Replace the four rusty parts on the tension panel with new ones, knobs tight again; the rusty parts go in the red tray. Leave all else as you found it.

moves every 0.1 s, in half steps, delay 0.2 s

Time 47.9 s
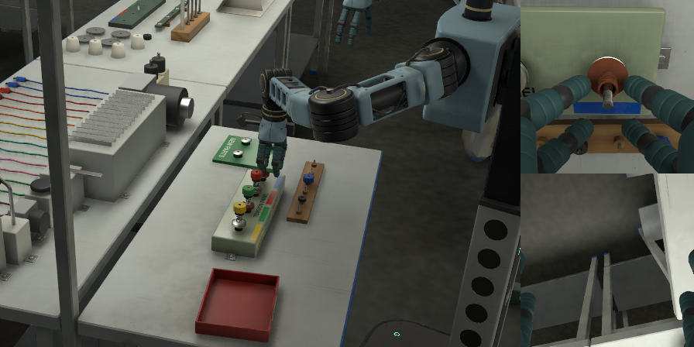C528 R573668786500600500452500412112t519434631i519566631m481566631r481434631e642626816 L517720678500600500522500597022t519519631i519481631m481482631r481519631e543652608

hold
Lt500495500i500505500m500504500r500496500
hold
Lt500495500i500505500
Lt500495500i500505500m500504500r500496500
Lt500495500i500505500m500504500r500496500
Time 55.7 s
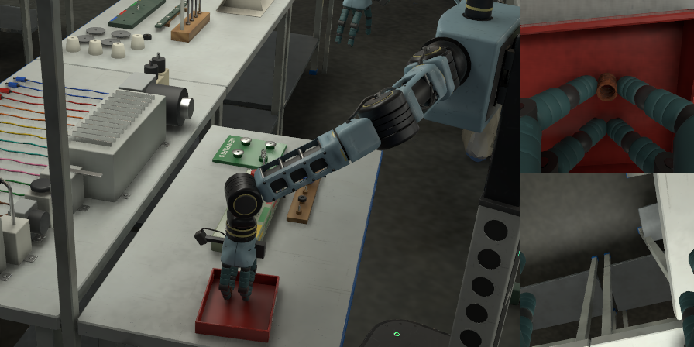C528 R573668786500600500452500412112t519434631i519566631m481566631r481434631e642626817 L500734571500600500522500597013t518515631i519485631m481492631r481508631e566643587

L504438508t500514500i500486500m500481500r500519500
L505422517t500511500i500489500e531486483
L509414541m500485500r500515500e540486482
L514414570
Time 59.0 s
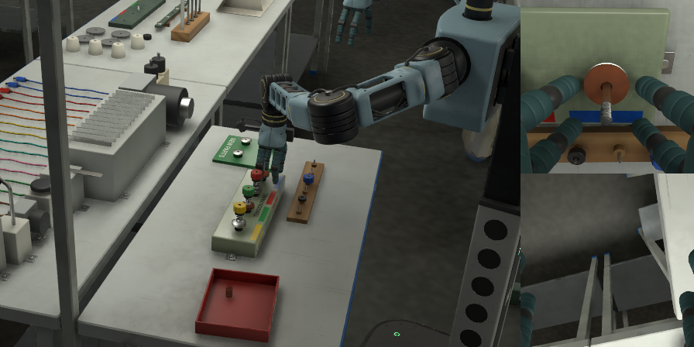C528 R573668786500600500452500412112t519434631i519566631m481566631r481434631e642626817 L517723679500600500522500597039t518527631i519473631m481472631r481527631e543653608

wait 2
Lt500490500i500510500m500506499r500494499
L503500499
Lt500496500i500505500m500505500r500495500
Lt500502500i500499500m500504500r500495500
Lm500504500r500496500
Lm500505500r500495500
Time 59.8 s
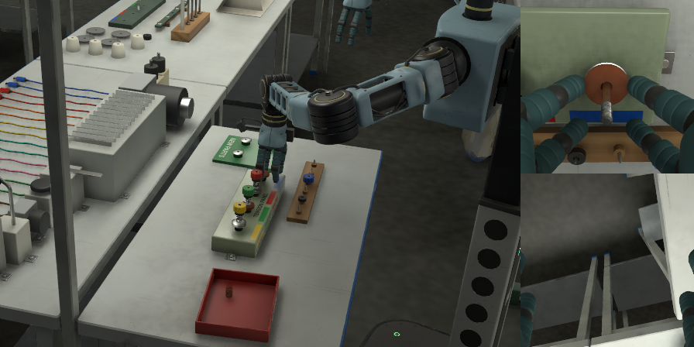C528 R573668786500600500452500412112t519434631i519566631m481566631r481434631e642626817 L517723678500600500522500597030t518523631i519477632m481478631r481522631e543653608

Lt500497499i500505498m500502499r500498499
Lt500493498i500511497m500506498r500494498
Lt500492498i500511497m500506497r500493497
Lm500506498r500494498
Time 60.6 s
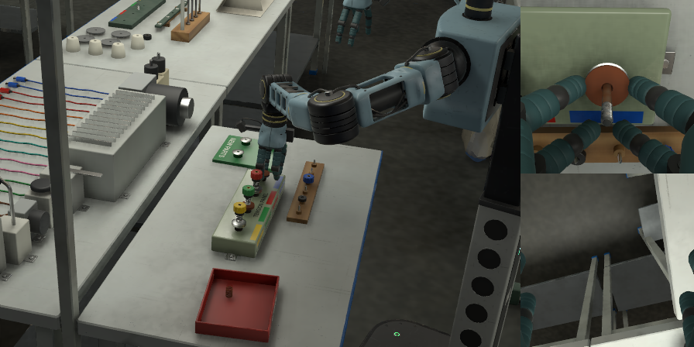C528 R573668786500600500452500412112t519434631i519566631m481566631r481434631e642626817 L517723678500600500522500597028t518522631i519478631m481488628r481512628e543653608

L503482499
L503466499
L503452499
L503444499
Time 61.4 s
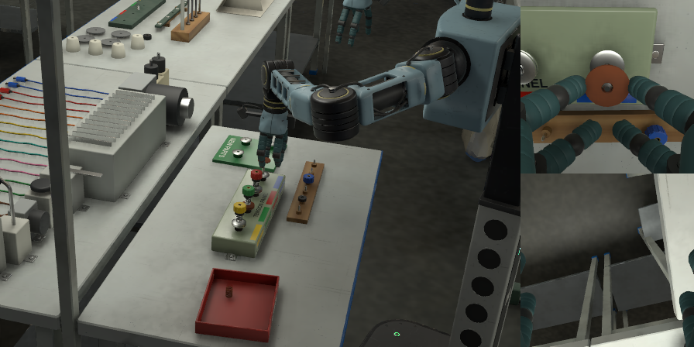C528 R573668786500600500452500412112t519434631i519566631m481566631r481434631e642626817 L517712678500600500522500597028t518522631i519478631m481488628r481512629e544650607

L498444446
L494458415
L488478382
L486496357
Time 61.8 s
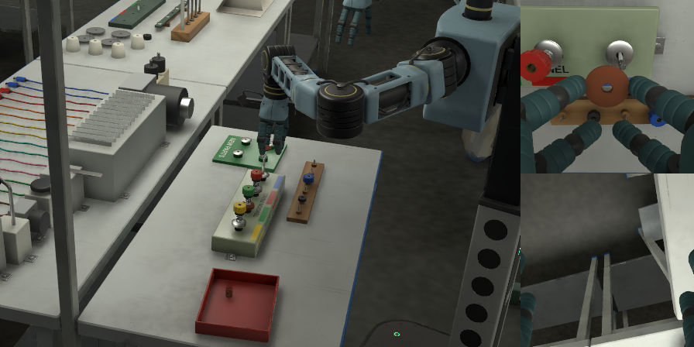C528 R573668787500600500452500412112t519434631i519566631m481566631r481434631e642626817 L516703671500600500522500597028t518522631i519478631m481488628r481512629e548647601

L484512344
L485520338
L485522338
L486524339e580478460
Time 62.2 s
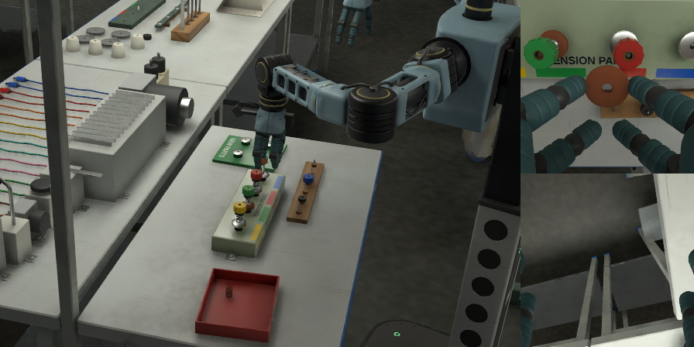C528 R573668786500600500452500412112t519434631i519566631m481566631r481434631e642626817 L513703647500600501522499597028t518522631i519478631m481488628r481512629e563642588

L485524338e570486469
L485524338
L486524339
L486524339
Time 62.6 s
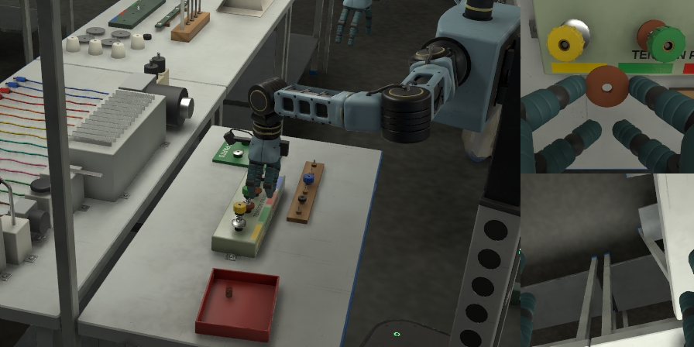C528 R573668786500600500452500412112t519434631i519566631m481566631r481434631e642626817 L510707623500600501522499597028t518522631i519478631m481488628r481512629e573639583

L485524338
L484524340
L486528340
L486536347
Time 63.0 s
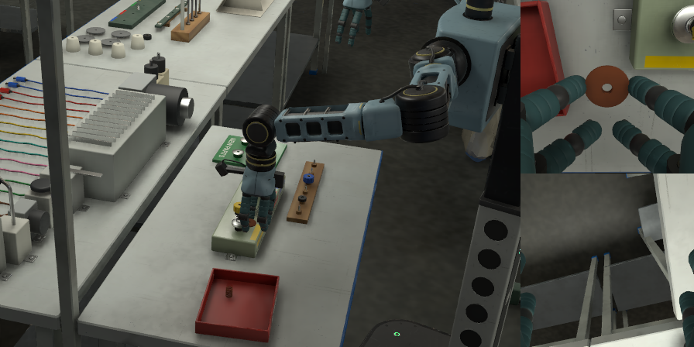C528 R573668786500600500452500412112t519434631i519566631m481566631r481434631e642626817 L507712593501600501522499597028t518522631i519478631m481488628r481512629e580637581

L487548366
L491556393
L493558430
L497552461
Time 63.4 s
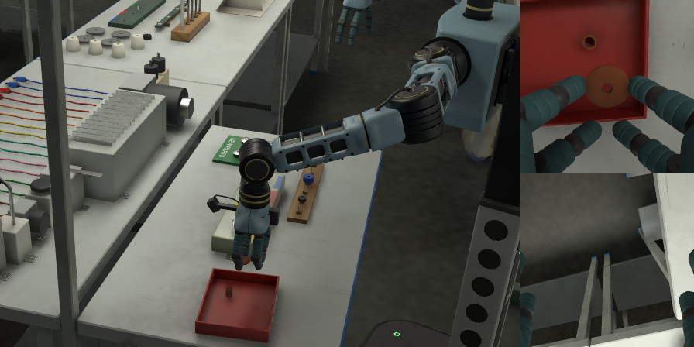C528 R573668786500600500452500412112t519434631i519566631m481566631r481434631e642626817 L505719570501600501522499597028t518522631i519478631m481488628r481512629e576639582

L499536485
hold
hold
L502500501
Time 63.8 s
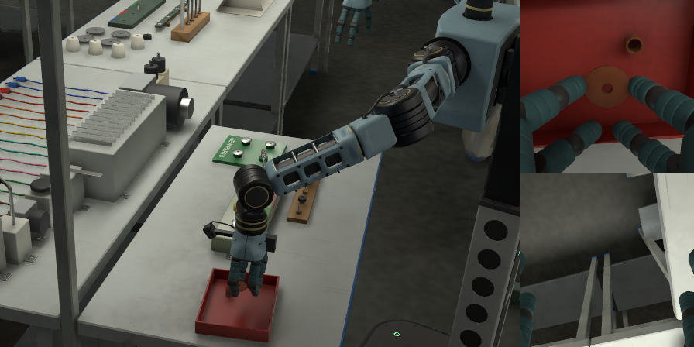C528 R573668786500600500452500412112t519434631i519566631m481566631r481434631e642626817 L504727564500600500522499597028t518522631i519478631m481488628r481512629e572641584

hold
hold
L501518503
L501534503
L501544503
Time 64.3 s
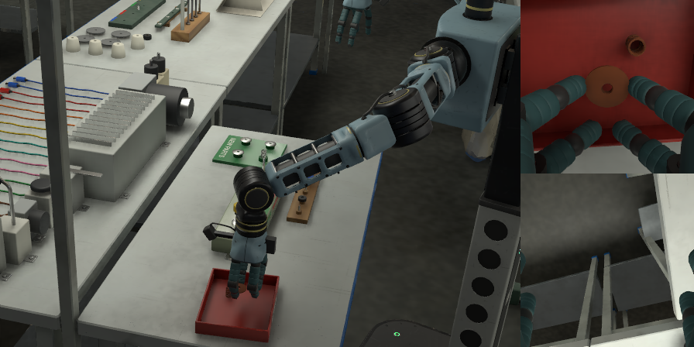C528 R573668786500600500452500412112t519434631i519566631m481566631r481434631e642626817 L504727564500600500522500597028t518522631i519478631m481488628r481512629e571641584

L502538501
L502524501
hold
L504502501
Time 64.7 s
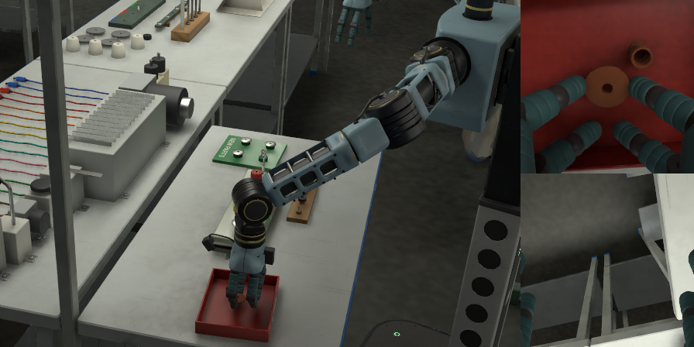C528 R573668786500600500452500412112t519434631i519566631m481566631r481434631e642626817 L504734564500600500522500597028t518522631i519478631m481488628r481512629e568643585

hold
hold
L502498501
Lt500497499i500505499
Lt500499500i500499500
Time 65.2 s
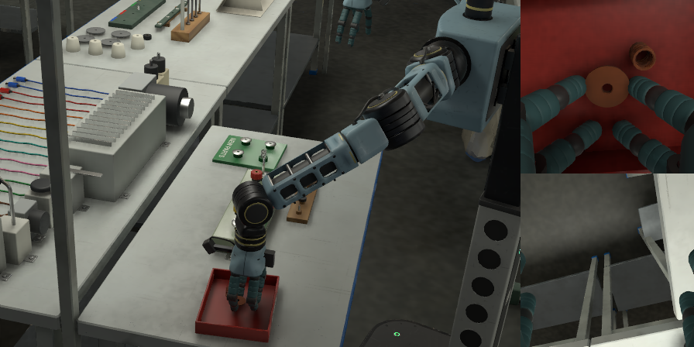C528 R573668786500600500452500412112t519434631i519566631m481566631r481434631e642626817 L504735564500600500522500597028t518522631i519478631m481488628r481512629e568643586

Lt500502500i500498500m500498500r500502500
Lt500504500i500496500m500495500r500505500
L502488501t500507500i500494500m500489501r500511501
L502470501t500505500i500495500m500488502r500512502
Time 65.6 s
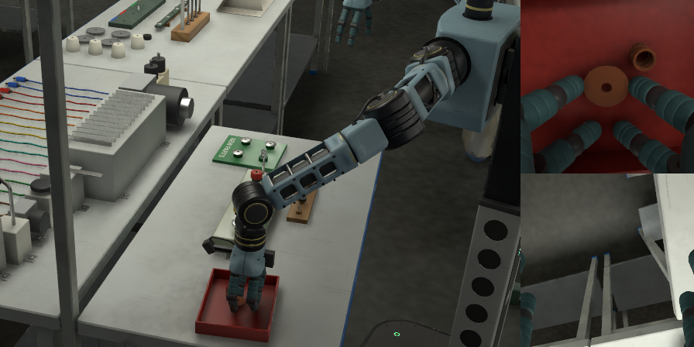C528 R573668786500600500452500412112t519434631i519566631m481566631r481434631e642626817 L504735564500600500522500597032t518524631i519475631m481487628r481513629e568643586

L503446503t500502500i500499500m500490502r500510502e526490486
L504428508m500493502r500507502e535490485
L504416520i500501500r500504501
L503412539
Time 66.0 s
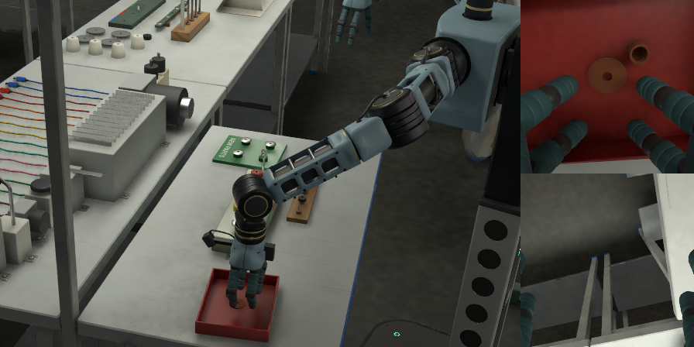C528 R573668786500600500452500412112t519434631i519566631m481566631r481434631e642626817 L504728565500600500522500597040t518528631i519472631m481475630r481525631e572641584

L502414568
L501422596
L500436623m500499500
L499450644
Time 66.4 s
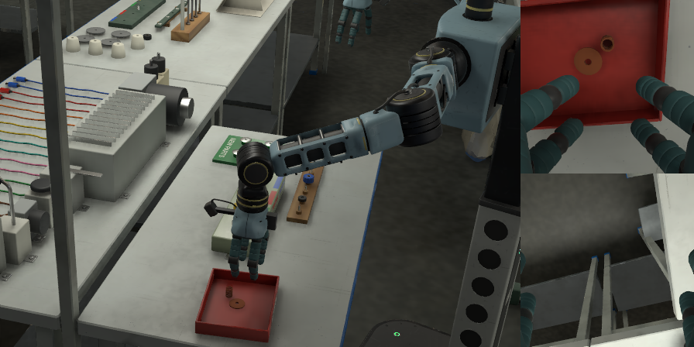C528 R573668786500600500452500412112t519434631i519566631m481566631r481434631e642626816 L504714574500600500522500597039t518528631i519472631m481473631r481527631e578639582

L498466656
L500478665
L501488668
L500492670
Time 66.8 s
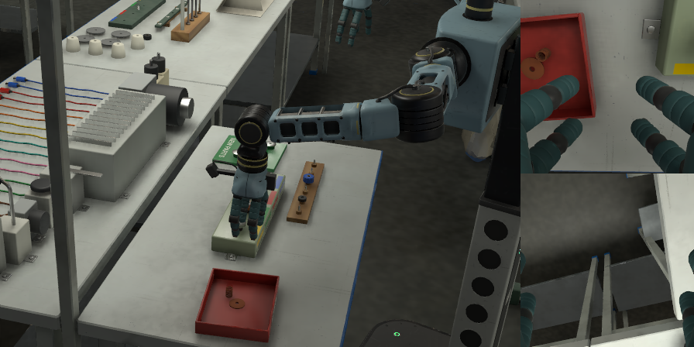C528 R573668786500600500452500412112t519434631i519566631m481566631r481434631e642626816 L503707598500600499522501597039t518528631i519472631m481473631r481527631e577637582

L501496668
L501498668
L501500668
L499500667
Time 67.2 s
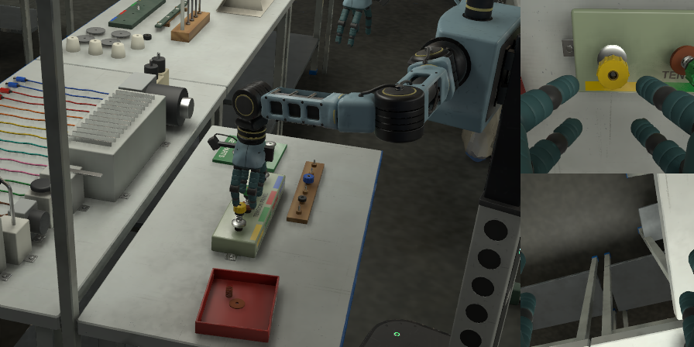C528 R573668786500600500452500412112t519434631i519566631m481566631r481434631e642626816 L503706622500600499522501597039t518528631i519472631m481473631r481527631e570639585

L499498667e407530567
L500498665e409526578
L500498665e408522593
L500498665
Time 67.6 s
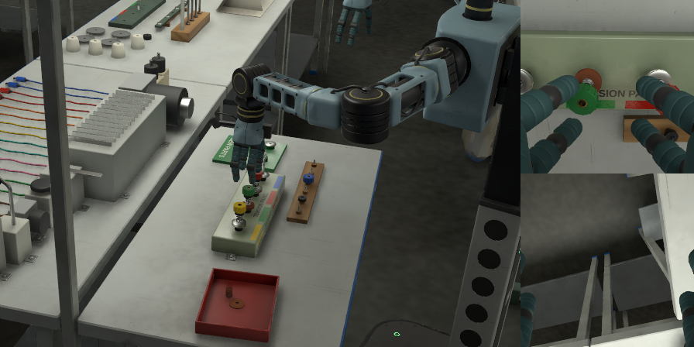C528 R573668786500600500452500412112t519434631i519566631m481566631r481434631e642626816 L502707653500600500522500597039t518528631i519472631m481472631r481527631e553645596

L500498665
L501498666
L501504666
L500510665
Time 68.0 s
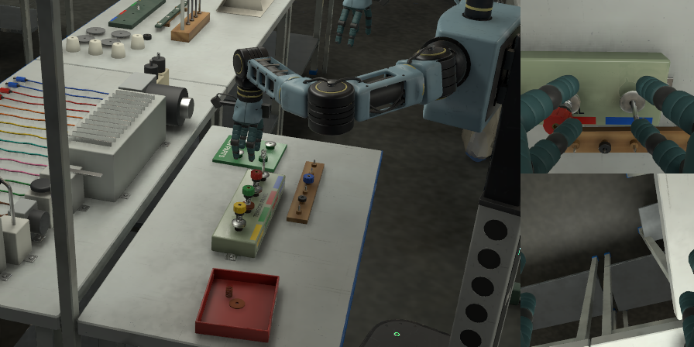C528 R573668786500600500452500412112t519434631i519566631m481566631r481434631e642626816 L501706681500600499522501597039t518528631i519472631m481473631r481527631e539649614

L500522659
L500534651
L501550632
L502566604
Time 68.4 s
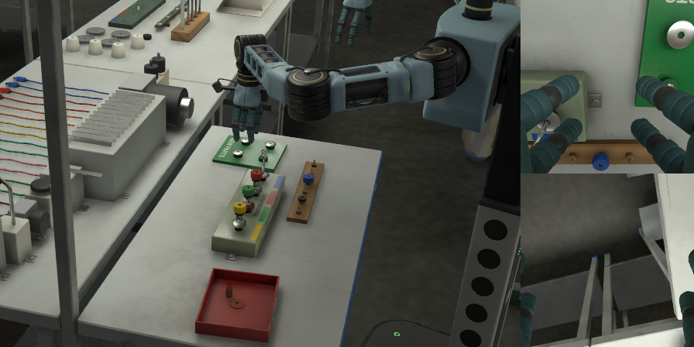C528 R573668786500600500452500412112t519434631i519566631m481566631r481434631e642626817 L501710708500600499522501597039t518528631i519472631m481472631r481527631e531652638

L500572572
L501568540
L500552517
hold
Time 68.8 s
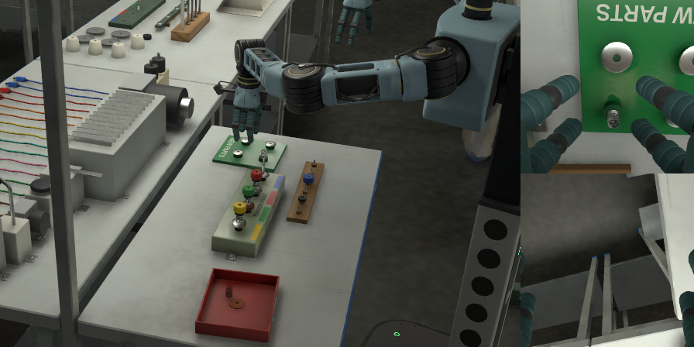C528 R573668787500600500452500412112t519434631i519566631m481566631r481434631e642626817 L501720723500600499522501597039t518528631i519472631m481472631r481527631e532657653

hold
L501504498
hold
hold
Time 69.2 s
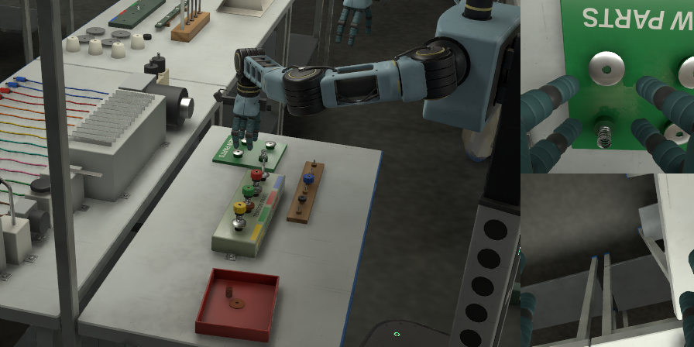C528 R573668786500600500452500412112t519434631i519566631m481566631r481434631e642626817 L501724723500600500522500597039t518528631i519472631m481472631r481527631e532659654

L501516498
L501532496
L501544496
L501544496t500494500i500506500m500506500r500495500
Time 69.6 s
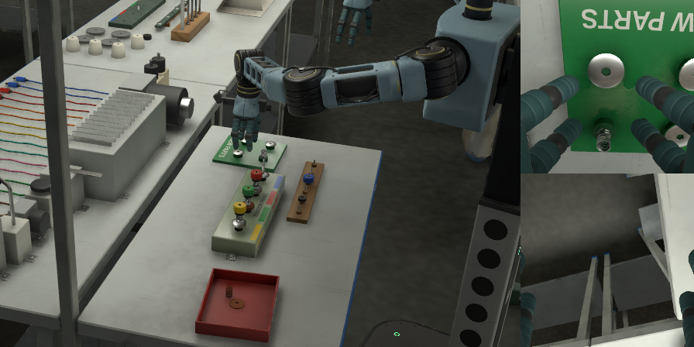C528 R573668787500600500452500412112t519434631i519566631m481566631r481434631e642626817 L501726723500600500522500597039t518528631i519472631m481472631r481527631e533660654

L503532499t500489500i500511500m500510500
Lt500493500i500507500m500510500r500495500
Lt501500500i500499500m500505500r500495500
L501500498t500502500i500499500m500503500r500495500
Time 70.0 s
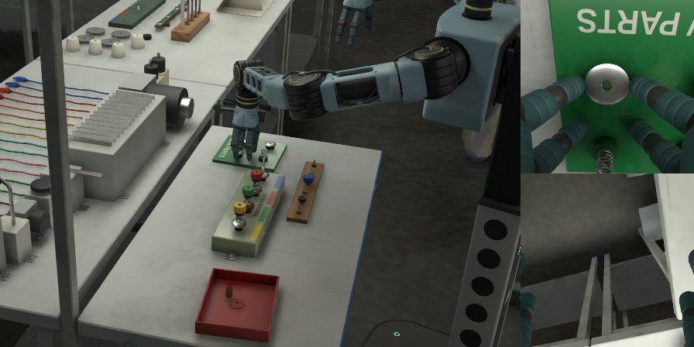C528 R573668787500600500452500412112t519434631i519566631m481566631r481434631e642626817 L501732723500600500522500597028t518521631i519477632m481480631r481523631e533662655

Lt500498499i500503499r500499500
Lt500494499i500509498m500505499r500496499
Lt500492498i500512497m500508497r500493497
hold
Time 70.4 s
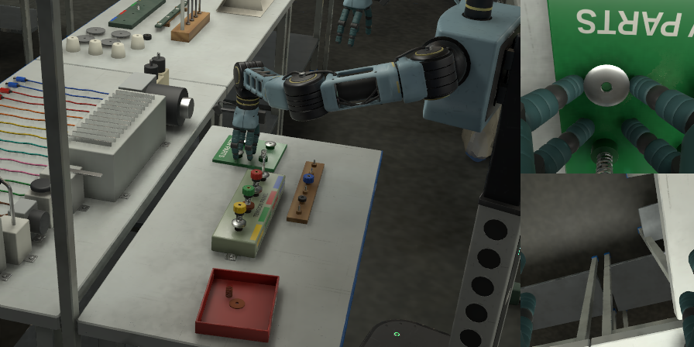C528 R573668787500600500452500412112t519434631i519566631m481566631r481434631e642626817 L501733723500600500522500597028t519521631i519477631m481483631r481519631e533662655

Lt500493498i500511497m500506498
Lm500503499
Lr500499500
hold
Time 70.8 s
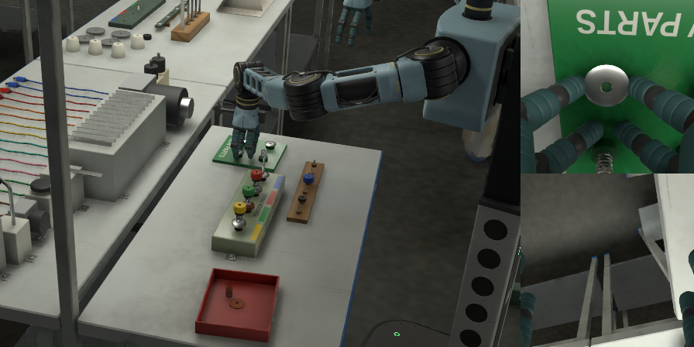C528 R573668787500600500452500412112t519434631i519566631m481566631r481434631e642626817 L501733723500600500522500597027t519521631i519478631m481491628r481512628e533662655

hold
L503488499
L504474495
L508456484
L514442465
L526432431
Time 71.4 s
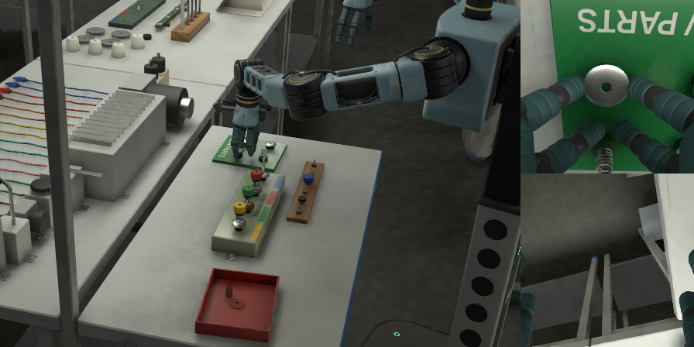C528 R573668787500600500452500412112t519434631i519566631m481566631r481434631e642626817 L501729723500600500522500597027t519521631i519478631m481491628r481512628e533661654

L536430398
L545430372
L551432359
L553436360
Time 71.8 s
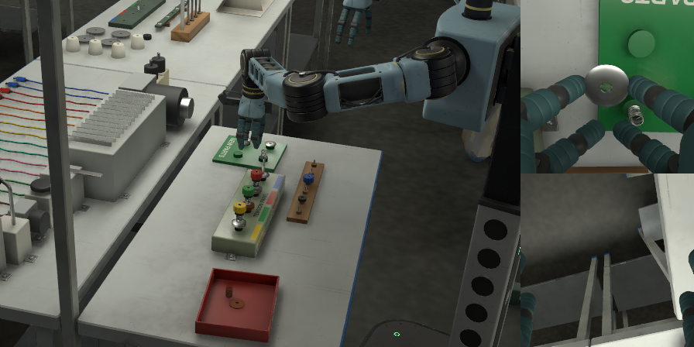C528 R573668787500600500452500412112t519434631i519566631m481566631r481434631e643626817 L506718709499600501522500597027t519521631i519478631m481491628r481512628e532656636

L551444365
L545460384
L537480407
L526506437
